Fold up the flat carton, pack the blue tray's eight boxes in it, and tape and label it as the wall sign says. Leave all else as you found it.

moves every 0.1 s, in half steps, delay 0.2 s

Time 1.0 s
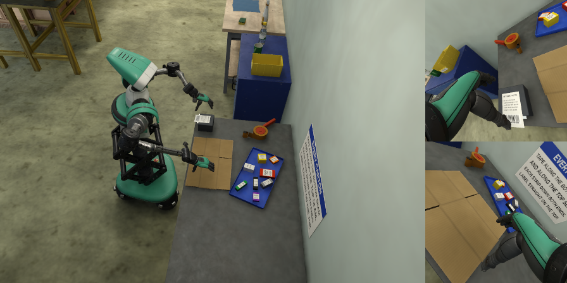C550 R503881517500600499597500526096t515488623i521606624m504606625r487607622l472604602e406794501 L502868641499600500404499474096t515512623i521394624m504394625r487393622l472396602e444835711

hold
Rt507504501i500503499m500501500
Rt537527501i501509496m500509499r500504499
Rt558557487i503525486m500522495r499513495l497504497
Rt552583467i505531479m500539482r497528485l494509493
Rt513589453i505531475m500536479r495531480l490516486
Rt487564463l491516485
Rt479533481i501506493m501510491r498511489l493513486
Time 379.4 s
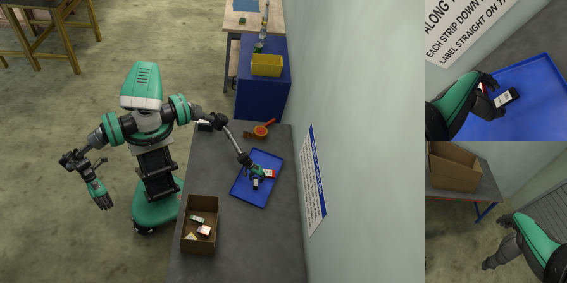C550 R377842442500600500565500424096t515490623i521604624m504604626r488605622l472603603e312847503 L590903514500600499401500510045t514484624i524423625m506423625r490460566l478461560e529854595

hold
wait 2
L500510500
L499524497
L499536497
L499540497
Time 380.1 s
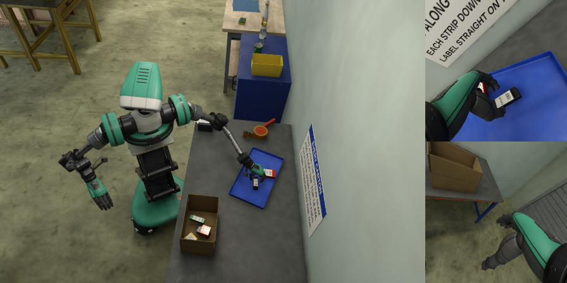C550 R377842442500600500565500424096t515490623i521604624m504604626r488605622l472603603e312847503 L590905514500600500401500510045t515484624i524423625m506423625r490460566l478461560e529854594

L501534498
L500524500
L500510500
hold
L500500500
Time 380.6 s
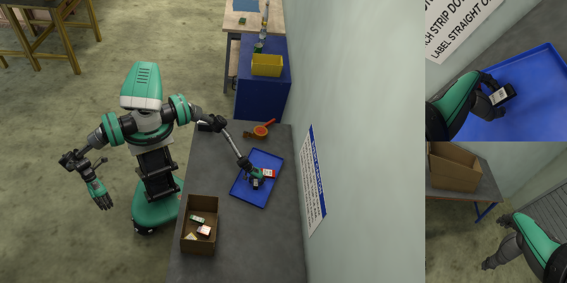C550 R377842442500600500565500424096t515490623i521604624m504604626r488605622l472603603e312847503 L590912513500600500401500510045t515484624i524423625m506423625r490460566l478461560e527857593

hold
Lt500497500i500502500m500503500
Lt500495500i500505500m500505500
Lm500505500
Lt500495500i500505500m500505500
Lt500496500i500504500m500505500
Lt500496500i500504500m500505500
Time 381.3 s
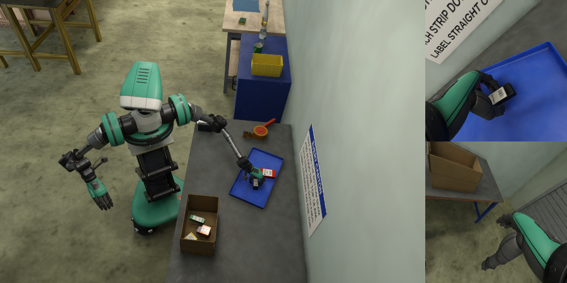C550 R377842442500600500565500424096t515490623i521604624m504604626r488605622l472603603e312847503 L590912513500600500401500510034t515478625i524429625m506429625r490460566l478461560e527857593

Lt500495500i500504500m500505500
Lt500495500i500504500m500505500
Lt501500500i500502500m500500499
Lt501494499m500503499
Lt501488497i499504499m500505498r500500497l501499498
Lt501484496i499506498m500507498
Ll501499497
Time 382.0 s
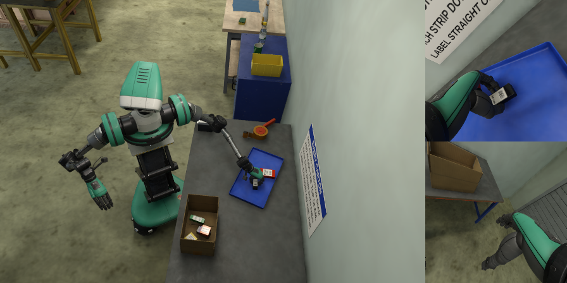C550 R377842442500600500565500424096t515490623i521604624m504604626r488605622l472603603e312847503 L590912513500600500401500510027t515475625i524433626m507433625r490460565l479461559e527857593

Lt501485496i499508498m499508497r500500497
Ll500500498
Lr500500497l500500498
hold
Lr499500497l500500498
L500496500
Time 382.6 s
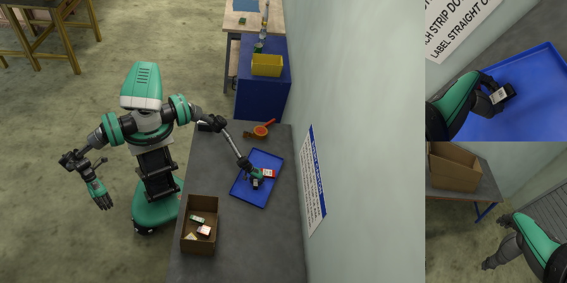C550 R377842442500600500565500424096t515490623i521604624m504604626r488605622l472603603e312847503 L590912513500600500401500510026t515474624i523433625m506433625r491460560l479460555e527857593

L500486500r500499497l500499498
L498470499e510486502
L489452489500504500500e514480504
L475436477500510500500t500485496r499499499l500499498
L457432458500520500500
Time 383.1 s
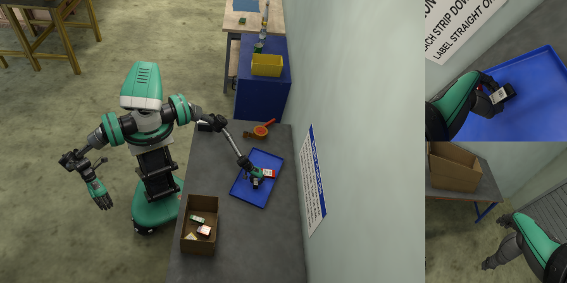C550 R377842442500600500565500424096t515490623i521604624m504604626r488605622l472603603e312847503 L589907512500600500401500511026t515474624i523433625m506433625r491459557l479459553e529855594

L441432443500528500500
L431436432502532501500r500498499
L428434429501532503500
L427436431499532502500
L429436431500532500500
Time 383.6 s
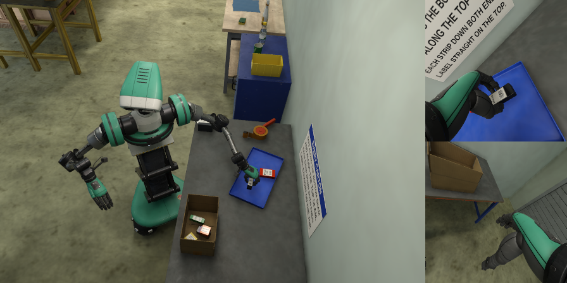C550 R377842442500600500565500424096t515490623i521604624m504604626r488605622l472603603e312847503 L573888496500600500407500536026t514474624i523433625m506433625r490457556l478458551e531853589

L427436431500534500500
L428434429500534500500
L427436431499532502500
L427436431499532502500
L429438431497534501500
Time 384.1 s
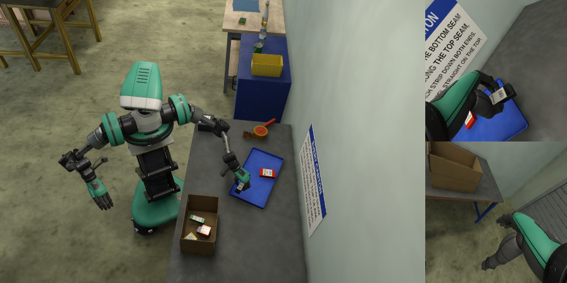C550 R377842442500600500565500424096t515490623i521604624m504604626r488605622l472603603e312847503 L554872479500600500421500561026t514474624i523433625m506433625r490457556l478458551e531853576

L427440431498534499500
L423450429500534500500
L421460424500534500500
L420474421500536500500
L417484420500538500500e476486434
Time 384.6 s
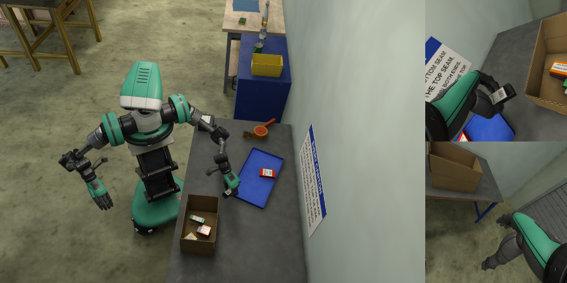C550 R377842442500600500565500424096t515490623i521604624m504604626r488605622l472603603e312847503 L537861462500600500440500580026t514474624i523433625m506433625r490457556l478458551e528850557

L414492421499540502500
L414496421497538501500
L415498419498538499500
L415498419498538499500
L415498419499538502500
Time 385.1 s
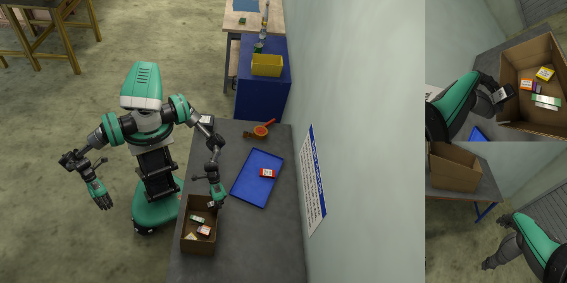C550 R377842442500600500565500424096t515490623i521604624m504604626r488605622l472603603e312847503 L514858439501600501473499596026t514474624i523433625m506433625r490457556l478458551e520847540

L415500419499538502500
L418500422498538499500
L423502429498534499500
L443502446497526501500
L463500465497516501500
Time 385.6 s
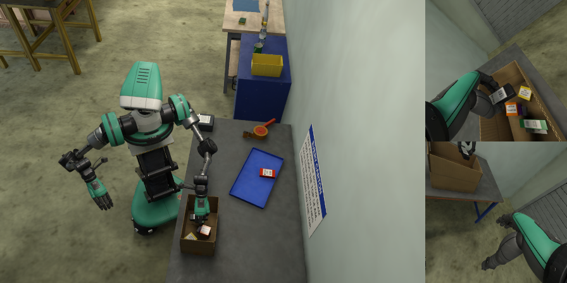C550 R377842442500600500565500424096t515490623i521604624m504604626r488605622l472603603e312847503 L493858420500600501505499600026t514474624i523433625m506433625r490457556l478458551e506839523

L485500483497508501500
hold
hold
hold
L501514503500500500500
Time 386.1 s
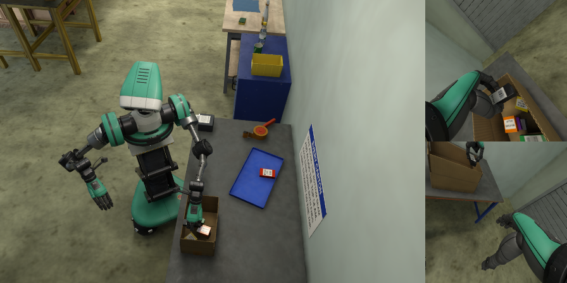C550 R377842442500600500565500424096t515490623i521604624m504604626r488605622l472603603e312847503 L490858416500600500511500599026t514474624i523433625m506433625r490457556l478458551e502836519

L500532506
L500564506
L500586504
L501604503500502500500
L500606500
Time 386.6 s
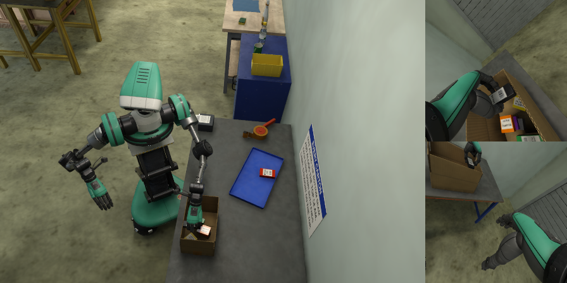C550 R377842442500600500565500424096t515490623i521604624m504604626r488605622l472603603e312847503 L490872417500600500511500599026t514474624i523433625m506433625r490457556l478458551e502842522

L500608500
L500602500
L500586500
L499564502
L500538500
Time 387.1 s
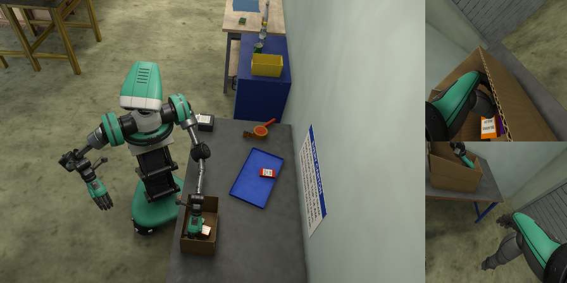C550 R377842442500600500565500424096t515490623i521604624m504604626r488605622l472603603e312847503 L490897417500600500512500599026t514474624i523433625m506433625r490457556l478458551e498850525

L500520500
L500506500
hold
hold
Lt501489498i499506499m500506499
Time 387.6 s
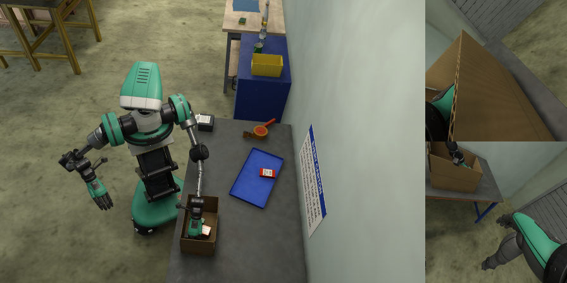C550 R377842442500600500565500424096t515490623i521604624m504604626r488605622l472603603e312847503 L490901417500600500512500599026t514474624i523433625m506433625r490457556l478458551e497851525

Lt500496499i500502499m500502499
Lt500501500i500499500m500499500
Lt500501500
Lt500501500i500498500m500498500
Lt500502500i500497500m500498500
Lt500505500i500494500m500494500r500501501l500501501
Lt501505500r500501502
Lr500502506l501502505
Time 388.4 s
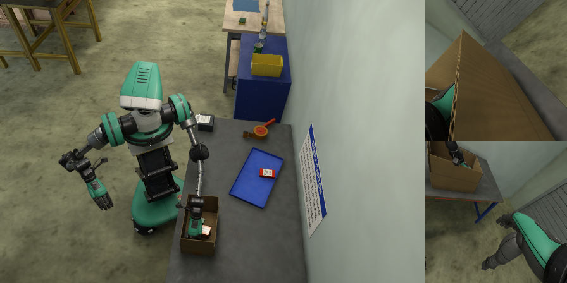C550 R377842442500600500565500424096t515490623i521604624m504604626r488605622l472603603e312847503 L490901417500600500512500599033t514478625i523429625m506429625r490457556l478458551e497851525

Lr500501504l501501504
Lr500501507l501502504
Lr500501505l500501505
L500498500
L500492500
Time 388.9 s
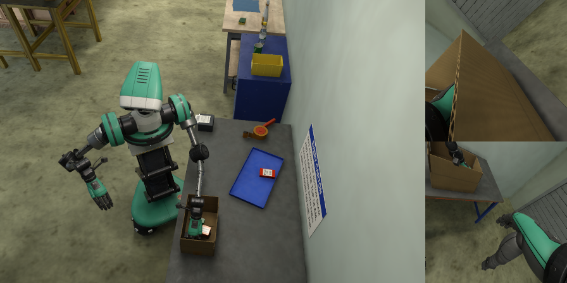C550 R377842442500600500565500424096t515490623i521604624m504604626r488605622l472603603e312847503 L490901417500600500512500599041t515481625i523426625m506426625r490459564l479461557e497851525

L500482500r500500501e509492499
L500464500
L500444500
L499422502
L500406500
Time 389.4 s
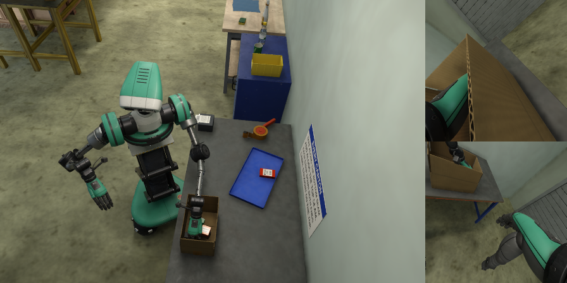C550 R377842442500600500565500424096t515490623i521604624m504604626r488605622l472603603e312847503 L490896417500600500512500599041t515481625i523426625m506426625r490460566l478461560e499850525

L500398500
L500394500
L499398502
L499406502
L499430502
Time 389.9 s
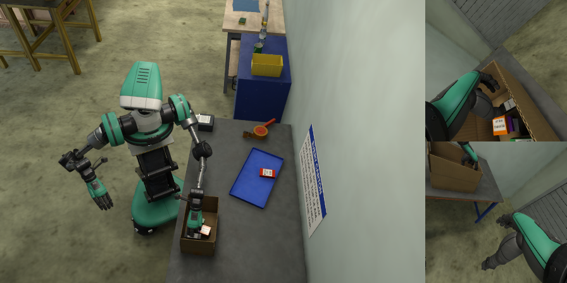C550 R377842442500600500565500424096t515490623i521604624m504604626r488605622l472603603e312847503 L490872417500600499512501599041t515481625i523426625m506426625r490460566l478461560e502842522

L500454500
L500478500
hold
hold
hold
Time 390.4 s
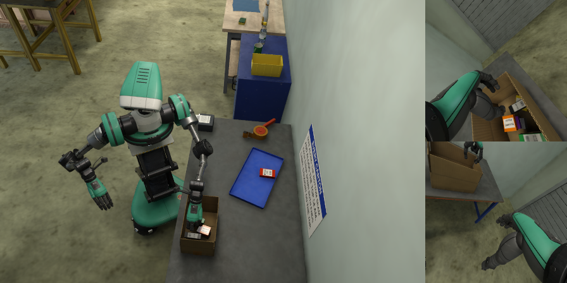C550 R377842442500600500565500424096t515490623i521604624m504604626r488605622l472603603e312847503 L490859418500600500512500599041t515481625i523426625m506426625r490460566l478461560e503837520

L511500511t500505500i500495500m500494500
L525500523t500511500i500489500m500489500
L551500545501500498500t500516500i500484500m500484500
L571498564e560524553
L583498576499500497500
L585498581499500497500
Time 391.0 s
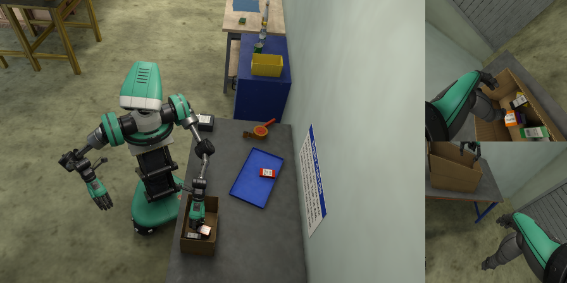C550 R377842442500600500565500424096t515490623i521604624m504604626r488605622l472603603e312847503 L499859426501600500512500599070t515495625i524411625m506411626r490460566l478461560e510841527

L587498582500500496500
L587498582
L587498582502502496500
L587502582
L588510580502500496500
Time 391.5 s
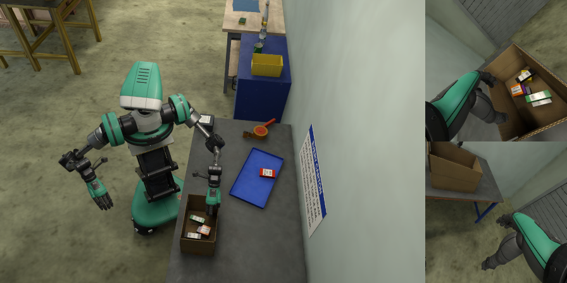C550 R377842442500600500565500424096t515490623i521604624m504604626r488605622l472603603e312847503 L518859444504600499512501599074t515498625i524409625m506409625r490460566l478461560e525846546

L586520579
L582532578499500497500
L581540577499502497500
L581544575502500496500
L581542575502500496500
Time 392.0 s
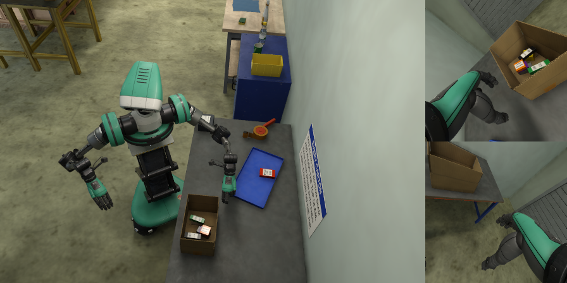C550 R377842442500600500565500424096t515490623i521604624m504604626r488605622l472603603e312847503 L542865467507600498513501599074t515498625i524409625m506409625r490460566l478461560e532848567

L581544575
L581544577500500496500
L581544577
L581544577500500496500
L581544577
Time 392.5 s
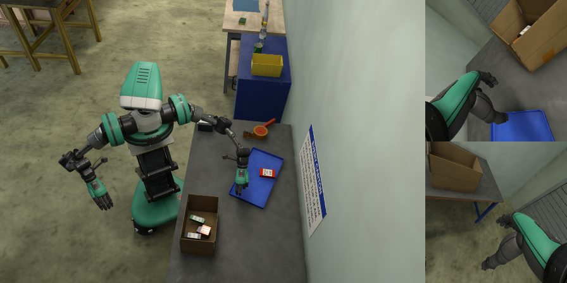C550 R377842442500600500565500424096t515490623i521604624m504604626r488605622l472603603e312847503 L560874484510599498513500599074t515498625i524409625m506409625r490460566l478461560e534847586

L581544577502500496500
L581544577502500496500
L581544577500500496500
L578544578
L579544576502500496500e499494513
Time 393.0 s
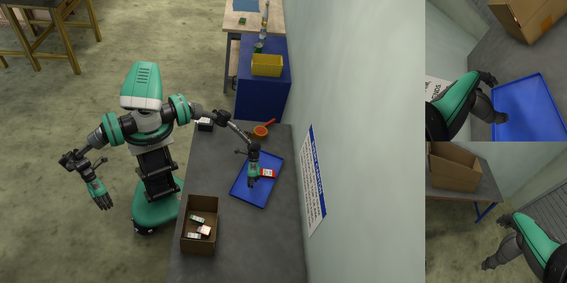C550 R377842442500600500565500424096t515490623i521604624m504604626r488605622l472603603e312847503 L581885504513599498513500599074t515498625i524409625m506409625r490460566l478461560e534845597

L579544576502502496500
L579544576500502496500
L574542572
L570538566502500496500
L553530550502500496500
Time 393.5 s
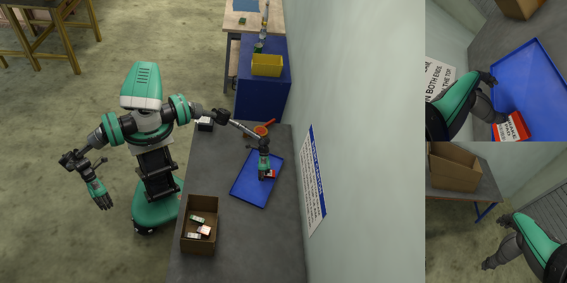C550 R377842442500600500565500424096t515490623i521604624m504604626r488605622l472603603e312847503 L601897523515599497514501599074t515498625i524409625m506409625r490460566l478461560e534845596

L534520532
L515508515
hold
hold
L500500500
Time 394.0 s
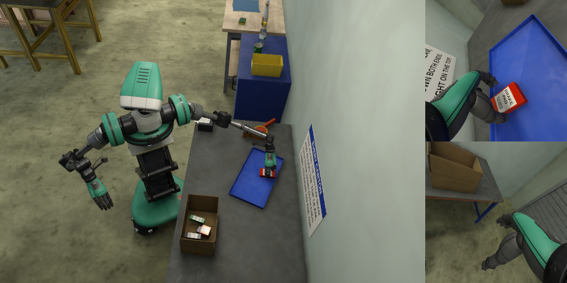C550 R377842442500600500565500424096t515490623i521604624m504604626r488605622l472603603e312847503 L611902533517598497514500599074t515498625i524409625m506409625r490460566l478461560e535845591

L500502500
L504512502500502500500
L506522502500504500500
L506534502
L504540500500502500500
L502534501
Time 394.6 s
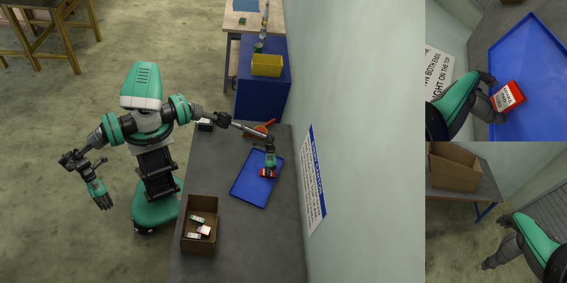C550 R377842442500600500565500424096t515490623i521604624m504604626r488605622l472603603e312847503 L612905533517598497516500599074t515498625i524409625m506409625r490460566l478461560e535845588

L500524500
L500512500
hold
hold
hold
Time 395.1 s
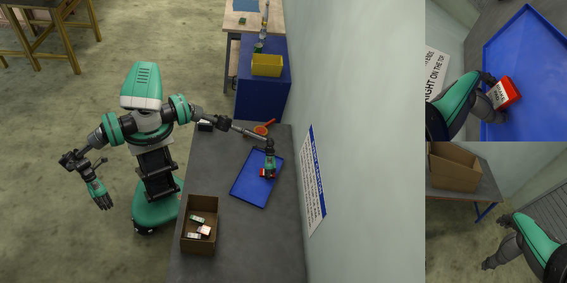C550 R377842442500600500565500424096t515490623i521604624m504604626r488605622l472603603e312847503 L613912533517598497516500599074t515498625i524409625m506409625r490460566l478461560e535846584

Lt500495500i500505500m500505500
hold
Li500505500m500505500
Lt500496500i500505500m500505500
Lt500496500i500505500m500505500
Lt500496500i500505500m500505500
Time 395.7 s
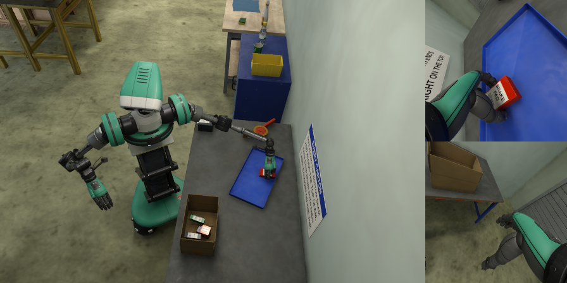C550 R377842442500600500565500424096t515490623i521604624m504604626r488605622l472603603e312847503 L613912533517598497516500599064t515493625i523415625m506414625r490460566l478461560e535846584

Lt500496500i500505500m500505500
Lt500496500i500505500m500505500
Lt500498500i500501500m500501500
Lt500492500i500502500m500502499r500500499l501499499
Lt501486499i500505500m500505499r500500497l501500497
Lt501485498i499506499m500506498
Lt501485498i499508499m500508498r500500497l501500497
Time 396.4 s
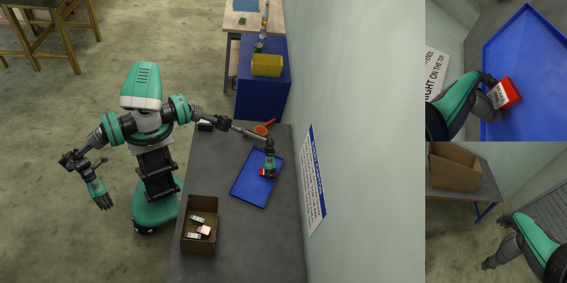C550 R377842442500600500565500424096t515490623i521604624m504604626r488605622l472603603e312847503 L613912533517598497516500599055t515489625i524419626m506419625r490460565l479461559e535846584

Li499509499m500509498r500500497l501499497
L500498500
Lm500508499r500500497l500500498
Lt501485499r500500497l500500498
hold
L500492500
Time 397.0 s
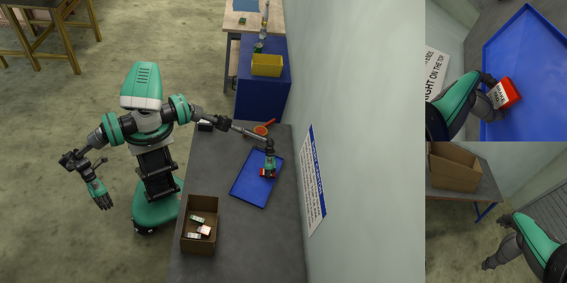C550 R377842442500600500565500424096t515490623i521604624m504604626r488605622l472603603e312847503 L613912533517598497516500599054t515489624i523420625m506420625r490460560l479460554e535846584

L500482500r500499498l500499498
L497466497
L488448488
L470440472i500507499r499499499l500499499
L451442451
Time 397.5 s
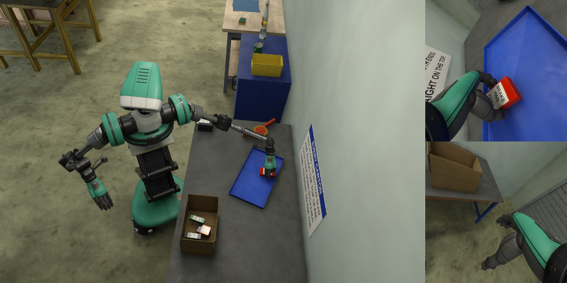C550 R377842442500600500565500424096t515490623i521604624m504604626r488605622l472603603e312847503 L612905532517598497516500599054t515489624i523420625m506420625r491459557l479459551e535845588

L436448436500498500500e495494543
L429450427r500498499
L425452425
L426452423
L426452423
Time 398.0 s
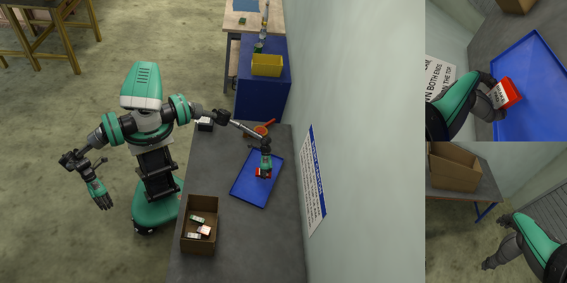C550 R377842442500600500565500424096t515490623i521604624m504604626r488605622l472603603e312847503 L596892516518598498516499599054t515489624i524420625m506420625r490457556l478458551e534844598

L426450423
L423452425497498501500
L423450425
L423450425
L426450423500500500500
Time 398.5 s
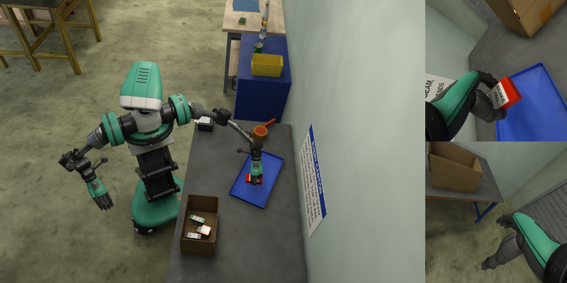C550 R377842442500600500565500424096t515490623i521604624m504604626r488605622l472603603e312847503 L576881497517598497515500599054t515489624i524420625m506420625r490457556l478458551e535844594

L426452423
L426452423
L423452425
L423452425
L423454425497498501500
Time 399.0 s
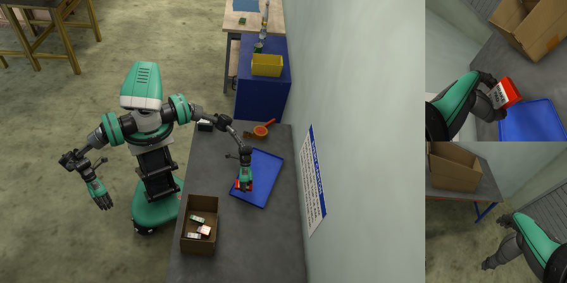C550 R377842442500600500565500424096t515490623i521604624m504604626r488605622l472603603e312847503 L558869478517598498514500599054t515489624i524420625m506420625r490457556l478458551e535846579

L423456425
L421464424500498500500
L420474421
L418484420
L417490420
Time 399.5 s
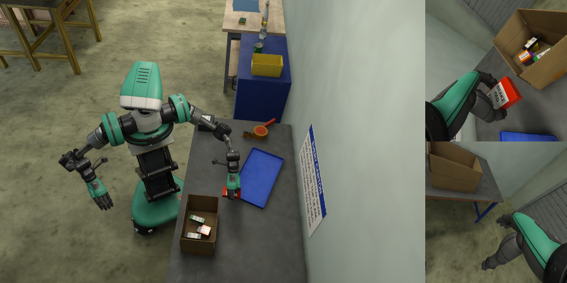C550 R377842442500600500565500424096t515490623i521604624m504604626r488605622l472603603e312847503 L538859458517598498513500599054t515489624i524420625m506420625r490457556l478458551e531846558

L417494420
L417496420
L420496421498498499500
L421498424
L433498437
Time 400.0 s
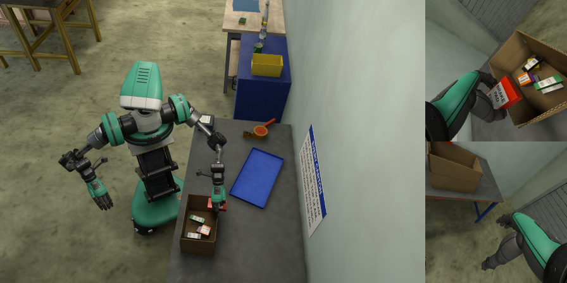C550 R377842442500600500565500424096t515490623i521604624m504604626r488605622l472603603e312847503 L518858437517598498512500599054t515489624i524420625m506420625r490457556l478458551e520844538

L453498457
L475498477
hold
hold
L502500501
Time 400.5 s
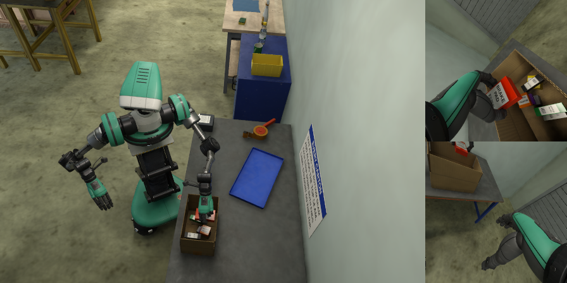C550 R377842442500600500565500424096t515490623i521604624m504604626r488605622l472603603e312847503 L507858427517598498512500599054t515489624i524420625m506420625r490457556l478458551e513841529

hold
L501506498
L501516498500498500500
L501538498502496501500
L502564496
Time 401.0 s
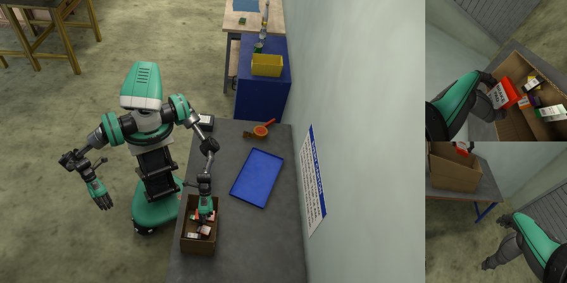C550 R377842442500600500565500424096t515490623i521604624m504604626r488605622l472603603e312847503 L507859427517598497512501599054t515489624i524420625m506420625r490457556l478458551e513841529

L500582496500498500500
L501592498
L500594500
L499594502
L497580501
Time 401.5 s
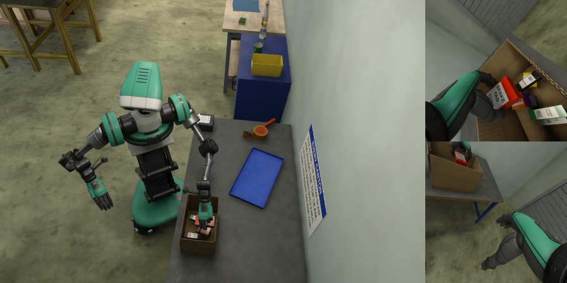C550 R377842442500600500565500424096t515490623i521604624m504604626r488605622l472603603e312847503 L508880426517599499509500600054t515489624i524420625m506420625r490457556l478458551e510849532

L499560502
L500536500
L502520501
L500508500
hold
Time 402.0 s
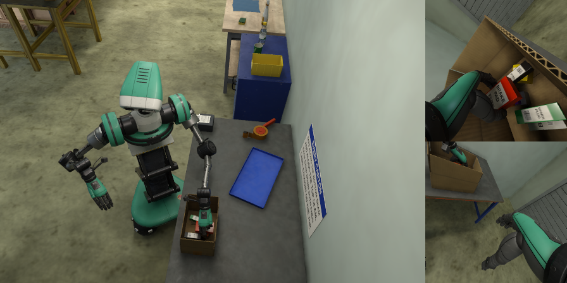C550 R377842442500600500565500424096t515490623i521604624m504604626r488605622l472603603e312847503 L507894426517599498509500600054t515489624i524420625m506420625r490457556l478458551e508854534

L500500500
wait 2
L499500502
L499502502
L500504500
L500506500
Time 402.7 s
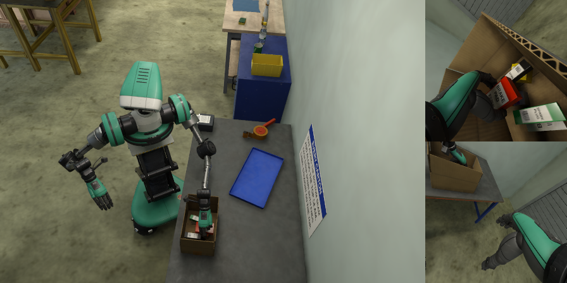C550 R377842442500600500565500424096t515490623i521604624m504604626r488605622l472603603e312847503 L507895426517599498509500600054t515489624i524420625m506420625r490457556l478458551e508854534

L500498500
hold
hold
hold
hold
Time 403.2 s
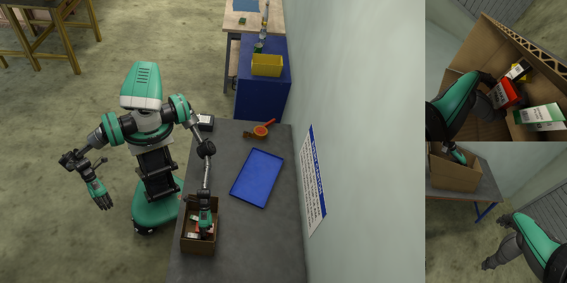C550 R377842442500600500565500424096t515490623i521604624m504604626r488605622l472603603e312847503 L507895426517598498509500600054t515489624i524420625m506420625r490457556l478458551e508854534

hold
Lt501489499i499505500m500505499
Lt500497500i500501500m500501500
Lt500501500i500499500m500499500
Lt500501500i500499500m500499500
Lt500502500i500498500m500498500
Lt500502500i500498500m500498500
Lt500506500i500493500m500493500r500501502l500501501
Lt500504500r500502504l500501503
Lt500502500r500503505l500502506
Lr500501506l501501505
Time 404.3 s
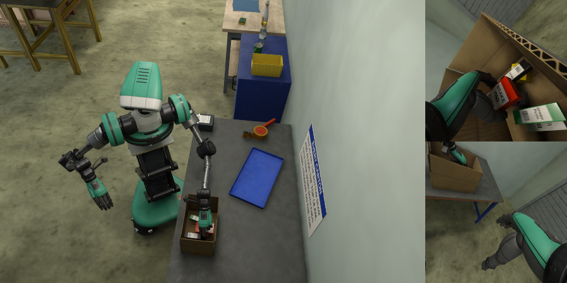C550 R377842442500600500565500424096t515490623i521604624m504604626r488605622l472603603e312847503 L507895426517599498509500600068t515496625i524412625m507412625r490458558l478459552e508854534

Ll501501502
Lr500500504l501500502
L500498500r500500502
L500490500r500500502
L499476502r500500502l500500502
